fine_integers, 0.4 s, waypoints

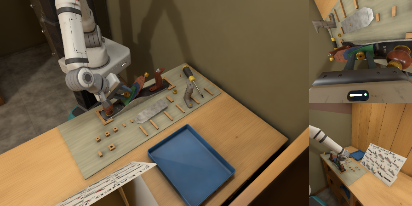R 458 -183 897, 21 66 -73, -37 -63 -68, 33. Camera 893 -594 1510, -38 54 -75, 81 58 1
45788,-18251,89670,-23188,5527,-682,3337

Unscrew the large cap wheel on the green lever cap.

45786,-18259,89649,-23192,5513,-688,2037
